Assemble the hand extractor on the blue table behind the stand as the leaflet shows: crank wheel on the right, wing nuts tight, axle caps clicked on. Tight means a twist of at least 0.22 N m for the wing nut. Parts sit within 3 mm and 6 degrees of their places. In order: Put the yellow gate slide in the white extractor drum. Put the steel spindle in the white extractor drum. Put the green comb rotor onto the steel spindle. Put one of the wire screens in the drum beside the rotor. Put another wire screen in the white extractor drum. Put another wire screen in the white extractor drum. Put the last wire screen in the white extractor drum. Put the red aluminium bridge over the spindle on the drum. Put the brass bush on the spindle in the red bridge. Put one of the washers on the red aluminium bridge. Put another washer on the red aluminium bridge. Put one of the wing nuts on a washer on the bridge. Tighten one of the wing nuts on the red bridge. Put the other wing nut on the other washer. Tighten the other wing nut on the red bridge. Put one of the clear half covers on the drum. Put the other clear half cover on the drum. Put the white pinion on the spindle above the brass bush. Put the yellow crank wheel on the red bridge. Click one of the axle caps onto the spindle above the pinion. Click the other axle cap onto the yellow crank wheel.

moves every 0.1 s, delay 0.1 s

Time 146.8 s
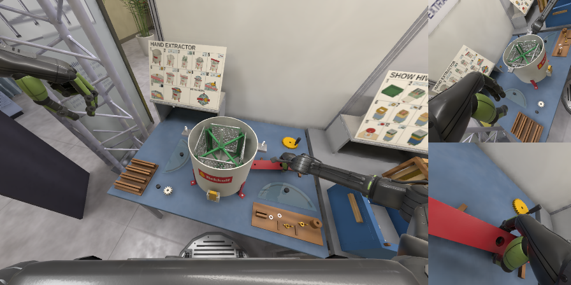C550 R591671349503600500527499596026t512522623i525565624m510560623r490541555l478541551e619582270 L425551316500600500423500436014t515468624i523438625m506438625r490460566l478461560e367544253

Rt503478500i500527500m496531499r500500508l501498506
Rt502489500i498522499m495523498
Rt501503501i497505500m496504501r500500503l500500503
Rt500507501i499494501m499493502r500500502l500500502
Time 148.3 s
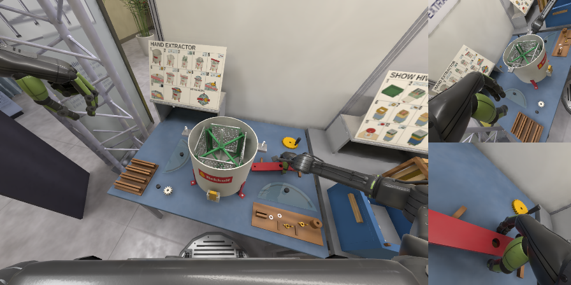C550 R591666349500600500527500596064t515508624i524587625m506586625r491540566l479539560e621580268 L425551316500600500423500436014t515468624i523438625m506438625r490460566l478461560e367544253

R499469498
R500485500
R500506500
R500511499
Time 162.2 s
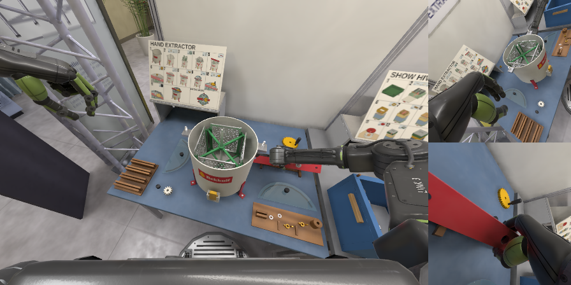C550 R590662344534592481552498586008t515535622i523560623m505555620r490543555l478542551e607569292 L425551316500600500423500436014t515468624i523438625m506438625r490460566l478461560e367544252

hold
R500497499
Rt506529485i498489496m500491494
R501500499501499502500
R501502499502498504500
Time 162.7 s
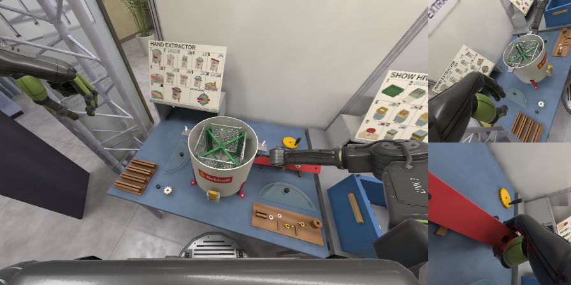C550 R589663344534592482551498586007t515535622i523559622m505555620r490543555l478542551e606570292 L425551316500600500423500436014t515468624i523438625m506438625r490460566l478461560e367544252

R501503499503498505500
R501503499503498505500i499491498
R501503499503498505500
R501503499502498505500
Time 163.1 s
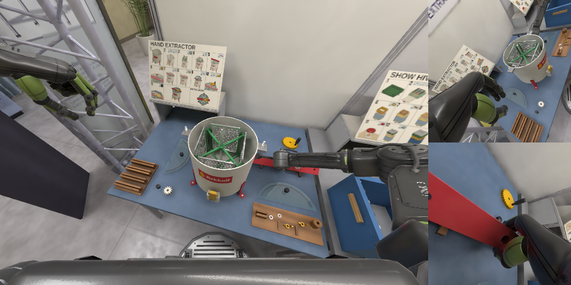C550 R590665344528595486549498587007t515535622i523559622m505555620r490543555l478542551e609570290 L425551316500600500423500436014t515468624i523438625m506438625r490460566l478461560e367544253

R500502500502499503500
R501502500
R500502499
R500501499
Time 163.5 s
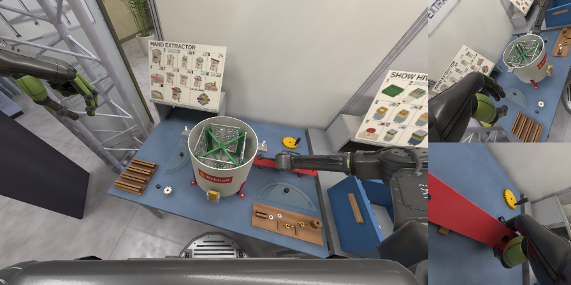C550 R590668344524596488548498588007t515535622i524559622m505555620r490543555l478542551e610572288 L425551316500600500423500436014t515468624i523438625m506438625r490460566l478461560e367544253

R500501499
R500501499
R500500499
R499500500
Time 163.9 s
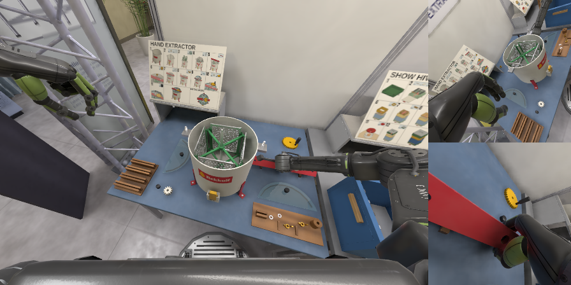C550 R590669344525596488548498588007t515535622i524559622m505555620r490543555l478542551e610572288 L425551316500600500423500436014t515468624i523438625m506438625r490460566l478461560e367544253

R499500500
R500500499
R500501499
R500497499
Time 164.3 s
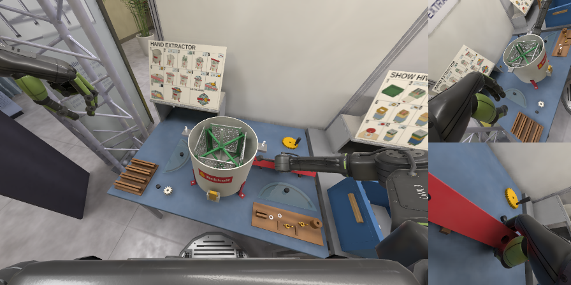C550 R590670344525596489548498588007t515535622i523558622m505555620r490543555l478542551e609573289 L425551316500600500423500436014t515468624i523438625m506438625r490460566l478461560e368544253

hold
hold
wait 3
R500499500t504522491i498493498m500493496
R500499501t501508497i499498499m500498498
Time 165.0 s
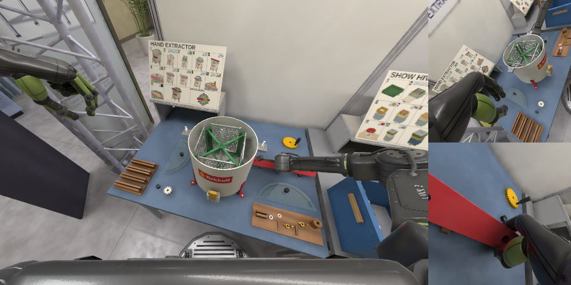C550 R590670344525596488548498588007t515535622i524559622m505555620r490543555l478542551e609573288 L425551316500600500423500436014t515468624i523438625m506438625r490460566l478461560e367544253

R500498502t500499500i500502500m500501500
R501498502t501497500i501504501m500503500
R501498503t501496500i501506502m500505501
R501498503t501482501i502524504m500520503r500498503l501498503
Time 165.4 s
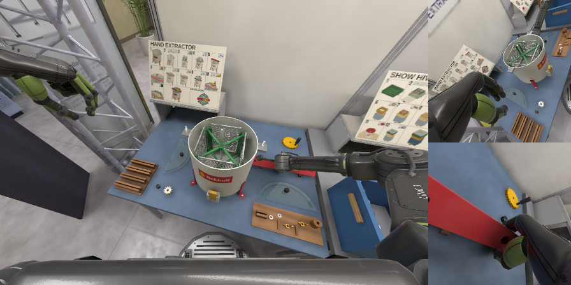C550 R590670345524596488548498588012t514531622i523558621m505558621r490543556l478542551e609573289 L425551316500600500423500436014t515468624i523438625m506438625r490460566l478461560e367544253

R501498503t501473501i501537503m501529503r500498506l500499503
R501500502t501475500i501538500m502532501r500499504l500499504
R500499501t500490501i499513500m502523499r500500503
R500499501t500501501i499495501m501508500r500500502
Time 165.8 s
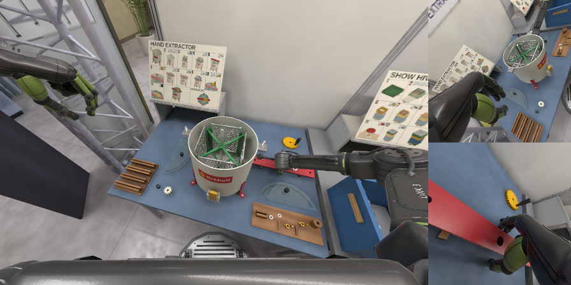C550 R590670347524596489548498588077t515503623i525597624m506592624r490541561l478541555e609573289 L425551316500600500423500436014t515468624i523438625m506438625r490460566l478461560e367544253

R501499502i499489501m500494501r500500502l500500502
R501499502m499490501r500500502
R501499502m499492501r500500502
R501499502r500500502l501500501
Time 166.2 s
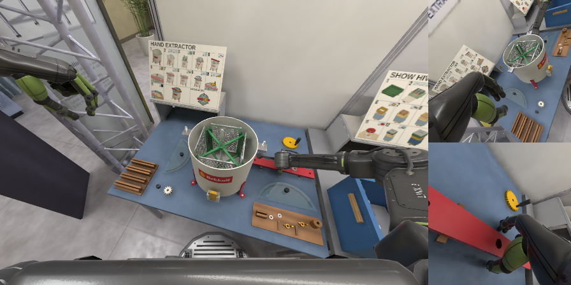C550 R591670348524596489548498588068t515506625i523587625m506590625r490541563l478540557e608573290 L425551316500600500423500436014t515468624i523438625m506438625r490460566l478461560e368544253

R501499502r500500502
R501499502
R501498501r500499501l500499501
R501498501
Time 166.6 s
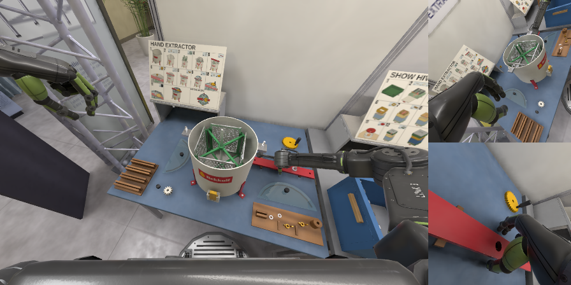C550 R591670349524596489548498588067t515506625i523587625m506587625r490541565l478540558e608573290 L425551316500600500423500436014t515468624i523438625m506438625r490460566l478461560e368544253

hold
Rl501500501
hold
hold
R500499498501497504500
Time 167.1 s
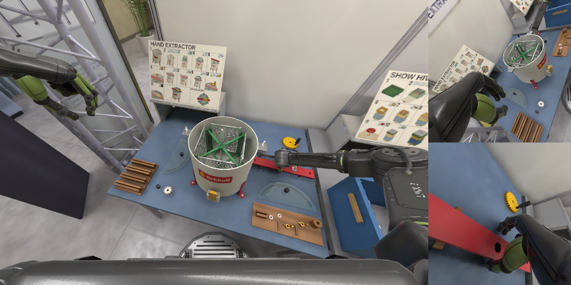C550 R591669350524596489548498588066t515506625i523587625m506587625r490540566l479540559e608573290 L425551316500600500423500436014t515468624i523438625m506438625r490460566l478461560e368544253

R501498497502494508500
R502497496503493510500
R502496495504492511500
R502497495504492511500
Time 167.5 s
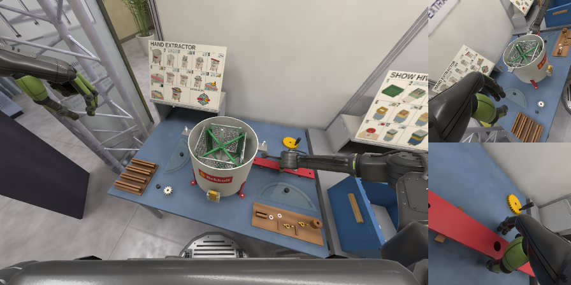C550 R591668349512599495539500592066t515506625i523587625m506587625r490540566l479540559e615571283 L425551316500600500423500436014t515468624i523438625m506438625r490460566l478461560e367544253

R502497496504492510500
R501497497503494508500
R501498498501497505500
R500499499
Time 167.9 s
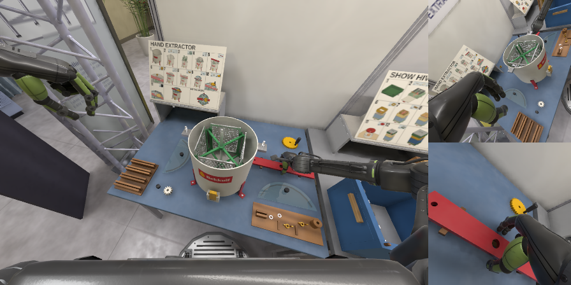C550 R591668348500600500531500595066t515506625i523587625m506587625r490540566l479540559e619570278 L425551316500600500423500436014t515468624i523438625m506438625r490460566l478461560e367544253

hold
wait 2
Rt500503500i500494501m500495500
hold
Rt500503500i500495500m500495500
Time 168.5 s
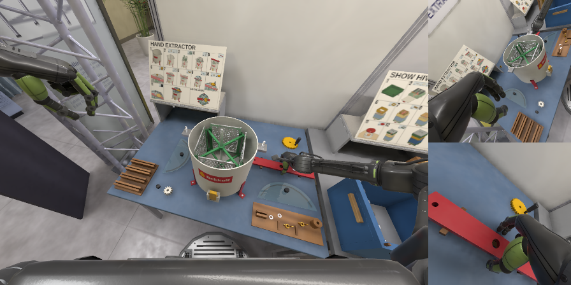C550 R591668348500600499531501595065t515507625i523586625m506586625r490540566l479540559e619570278 L425551316500600500423500436014t515468624i523438625m506438625r490460566l478461560e367544253

Rt500503500i500496500m500495500
Rt500503500i500495500m500495500
Rt500504500i500495500m500495500
Rt500504500i500494500m500495500
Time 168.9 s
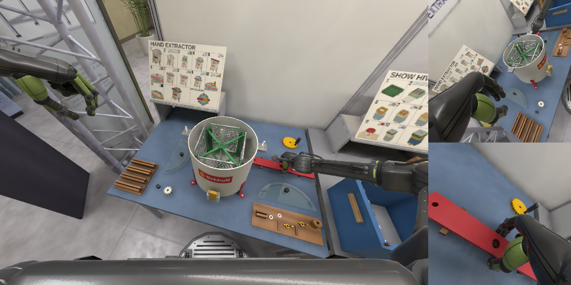C550 R591668348500600499531501595054t515511625i523579626m506579625r490540566l479540559e619570278 L425551316500600500423500436014t515468624i523438625m506438625r490460566l478461560e367544253

Rt500504500i500494500m500495500
Rt500504500i500499500m500499500
Rt500502499i500497499m500498499
Rt501520496i499489497m500490497r500501498l500500499
Rt503537490i498480495m500482494r500500497l500500497
Rt504545484i498475493m500478492r500500497
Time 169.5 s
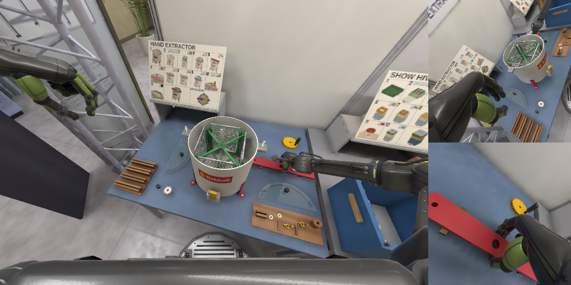C550 R591668348500600499531501595044t515516624i524574625m506574625r490540565l479540559e619570278 L425551316500600500423500436014t515468624i523438625m506438625r490460566l478461560e367544253

Rr500500497l501500498
Rt504546482i497474492m499477491r500500497l501501498
Rl501501498
Rr500500497l500500498
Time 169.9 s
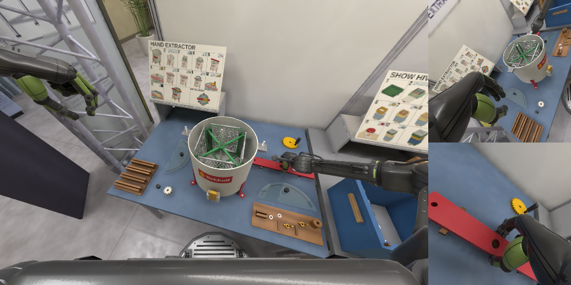C550 R591668348500600499531501595042t516517624i524573625m507574625r490540561l479540555e619570278 L425551316500600500423500436014t515468624i523438625m506438625r490460566l478461560e367544253

Rl500500498
Rr500501497l500500498
R500491499
R500479499l500501498e505487497
R500464501501500500500e509479493
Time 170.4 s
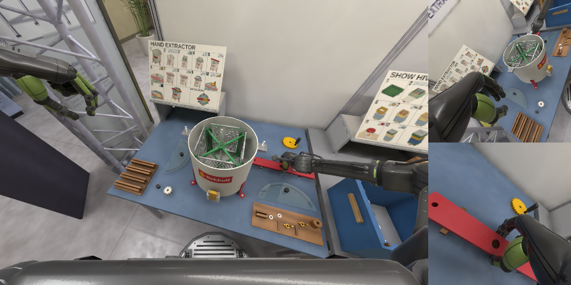C550 R591666347500600499530501595042t515517624i523573625m506574625r490541558l479541552e620567277 L425551316500600500423500436014t515468624i523438625m506438625r490460566l478461560e367544253

R500451500r500501499e512475488
R500446499
R500446500500499500500
R500446500t505545482r499501499
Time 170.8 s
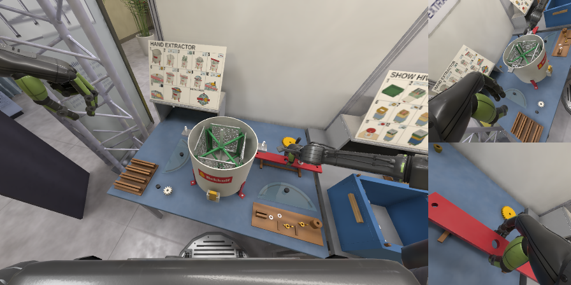C550 R591649348500600500530500595042t515517624i523573625m506573625r490542557l478541551e624560272 L425551316500600500423500436014t515468624i523438625m506438625r490460566l478461560e367544253

R500446500
R499446500e506483488 Le500500500
R498446500e503483491
R496446499
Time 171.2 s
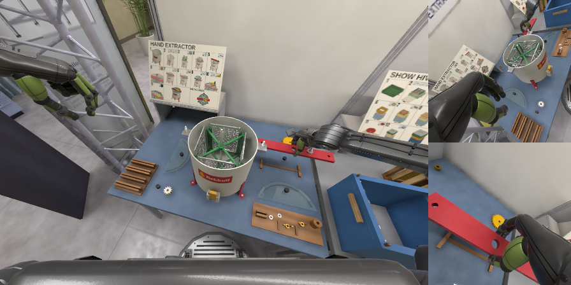C550 R591626348500600500529500596042t516517624i523573625m506573625r490542556l478541551e627552266 L425551316500600500423500436014t515468624i523438625m506438625r490460566l478461560e367544253

R493447499
R488448499
R483450498
R476453498500499499500e494483511
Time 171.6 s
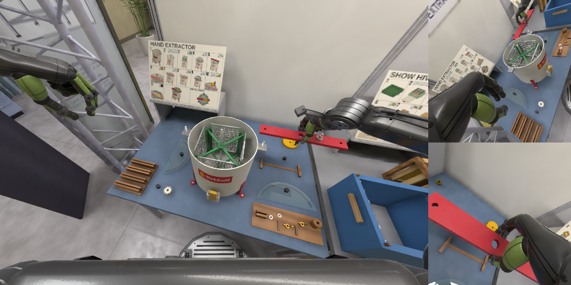C550 R588604347501600500529500596042t516517624i523573625m506573625r490542556l478541551e628547263 L425551316500600500423500436014t515468624i523438625m506438625r490460566l478461560e367544253

R469457498e490479517
R463462497
R458467496
R454474495
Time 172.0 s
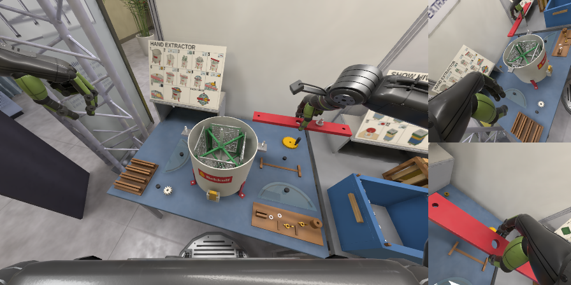C550 R575585346502600500528499596042t516517624i523573625m506573625r490542556l478541551e624539270 L425551316500600500423500436014t515468624i523438625m506438625r490460566l478461560e367544253

R452480495
R450485496501499500500e473481530
R449488495e469481530
R450490494e466483529
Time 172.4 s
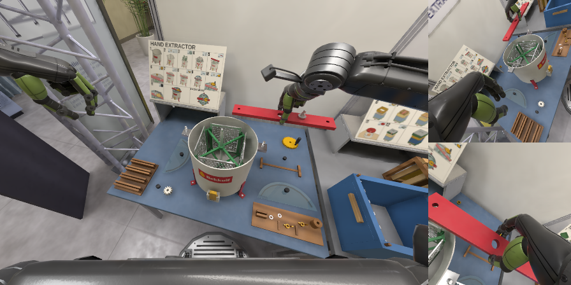C550 R554577345502600500527499596042t516517624i523573625m506573625r490542556l478541551e614531283 L425551316500600500423500436014t515468624i523438625m506438625r490460566l478461560e367544253

R450492494e463485528
R450492495e460486526
R450491495500499501500e459487523
R450493495e456489521
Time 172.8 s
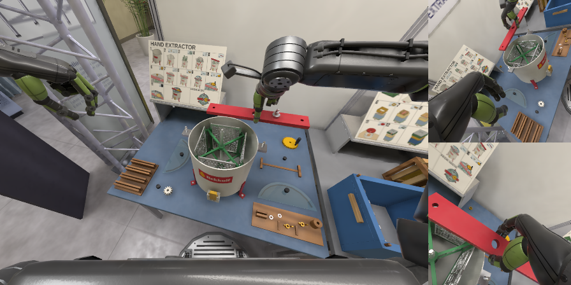C550 R532575343503600500527499596042t516517624i523573625m506573625r490542556l478541551e598524295 L425551316500600500423500436014t515468624i523438625m506438625r490460566l478461560e368544253

R451496494e455492519
R464506495e465499515
R482517497e481507510
R496516498e493508506
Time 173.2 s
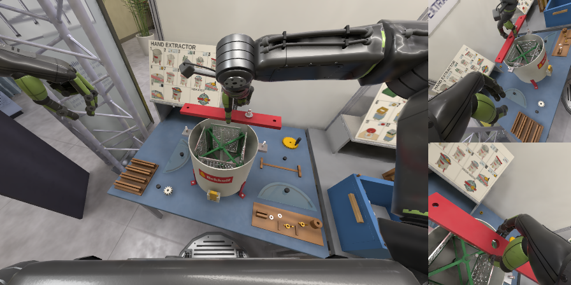C550 R512575341503600500526499596042t516517624i523573625m506573625r490542556l478541551e581521304 L425551316500600500423500436014t515468624i523438625m506438625r490460566l478461560e368544253

hold
R502498499
hold
hold
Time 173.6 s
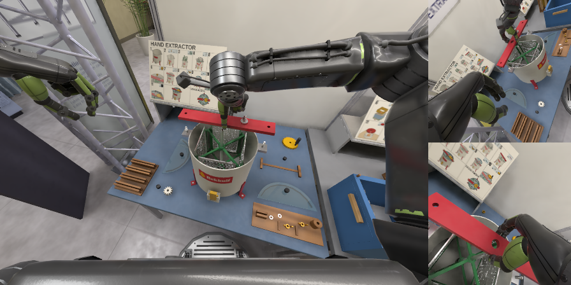C550 R510580341502600500526499596042t516517624i523573625m506573625r490542556l478541551e579523305 L425551316500600500423500436014t515468624i523438625m506438625r490460566l478461560e368544252

R499500493500499501500
R497504484500499502500
R497508484500499502500t503545482i498475492r500501500
R498510490
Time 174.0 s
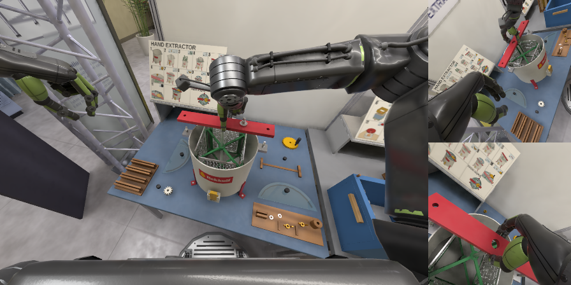C550 R509582337501600500525500597042t516517624i523573625m506573625r490542556l478541551e579524305 L425551316500600500423500436014t515468624i523438625m506438625r490460566l478461560e368544252

R501511496
R504510499
R505506500
hold
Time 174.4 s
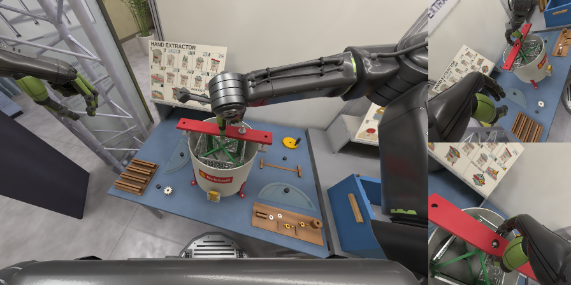C550 R509587336500600500525500597042t515517624i523573625m506573625r490543556l478541551e579526306 L425551316500600500423500436014t515468624i523438625m506438625r490460566l478461560e368544252

hold
hold
hold
hold
R501499499
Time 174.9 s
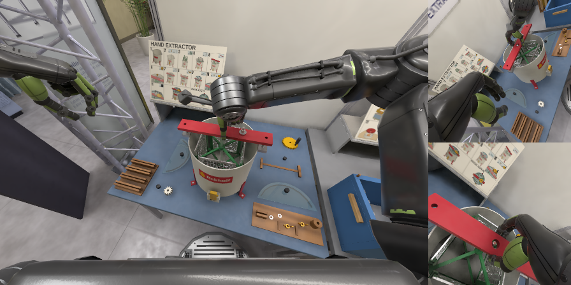C550 R510588336500600500525500597042t515517624i523573625m506573625r490543556l478541551e580527306 L425551316500600500423500436014t515468624i523438625m506438625r490460566l478461560e368544252

R500500499500501500500
R500500499
R501500499
R501500499
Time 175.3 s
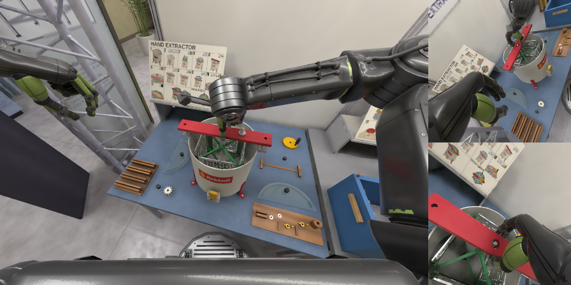C550 R509589336500600500526500597042t515517624i523573625m506573625r490543556l478541551e579527307 L425551316500600500423500436014t515468624i523438625m506438625r490460566l478461560e368544252

R501500499
R501500499
R501501498
R501502498
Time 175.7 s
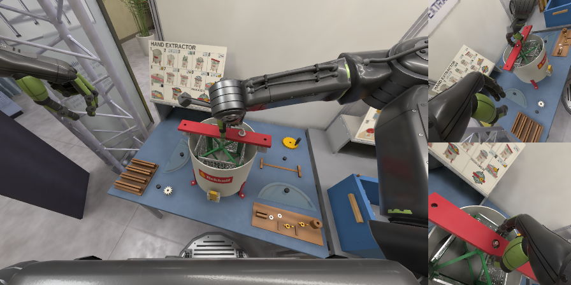C550 R509590336500600500526500597042t515517624i523573625m506573625r490543556l478541551e579528307 L425551316500600500423500436014t515468624i523438625m506438625r490460566l478461560e368544253

R501504499
R501503499
R501502499e498499500
R501501498500500500500
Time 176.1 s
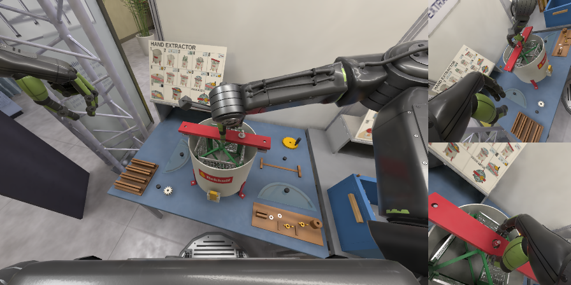C550 R509592336500600500526500597042t515517624i523573625m506573625r490543556l478541551e579529307 L425551316500600500423500436014t515468624i523438625m506438625r490460566l478461560e368544252

R501500499
R501501499
R501501499
R501500498
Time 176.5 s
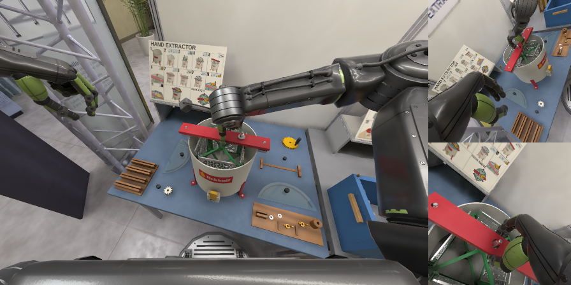C550 R509593336500600500526500597042t515517624i523573625m506573625r490543556l478541551e578529308 L425551316500600500423500436014t515468624i523438625m506438625r490460566l478461560e368544252

R501501498
R501503498
R501497499
hold
R501498499
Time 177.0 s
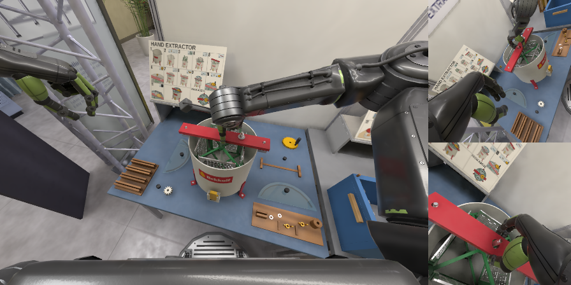C550 R509593336501600500526500597042t515517624i523573625m506573625r490543556l478541551e578529308 L425551316500600500423500436014t515468624i523438625m506438625r490460566l478461560e368544253

Rt505545483i498475493
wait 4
R500499499
hold
R500499499500499500500
R500499498
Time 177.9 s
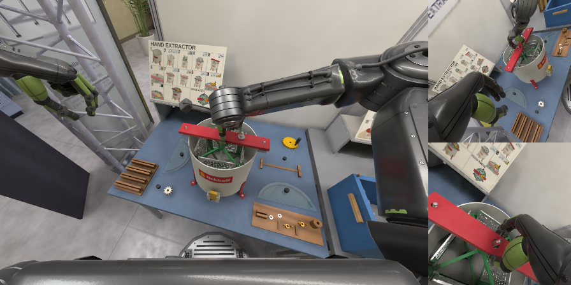C550 R509593336501600500526500597042t516517624i524573626m507573625r490543556l478541551e578529308 L425551316500600500423500436014t515468624i523438625m506438625r490460566l478461560e368544253

R501499498
R501499498500501500500
R501499499
hold
R500498499
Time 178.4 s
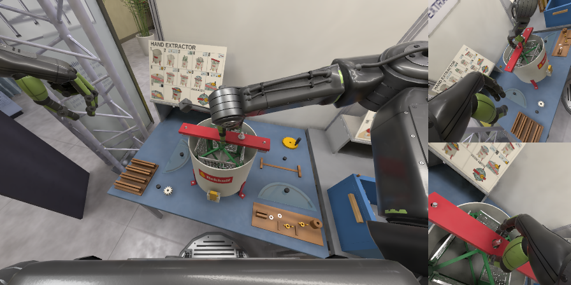C550 R510593336501600500527500596042t516517624i524573626m507573625r490543556l478541551e578529308 L425551316500600500423500436014t515468624i523438625m506438625r490460566l478461560e368544253

hold
R500499498500499500500t505546482
hold
R501499498500500500500
R501499499
R501498500
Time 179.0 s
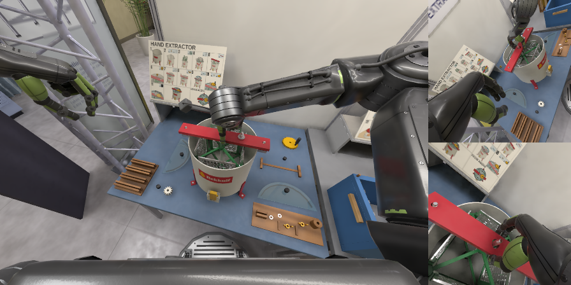C550 R509593336501600500526500596042t516517624i524573626m507573625r490543556l478541551e578529308 L425551316500600500423500436014t515468624i523438625m506438625r490460566l478461560e368544252

R501499499
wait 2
R500496499
R500493499
hold
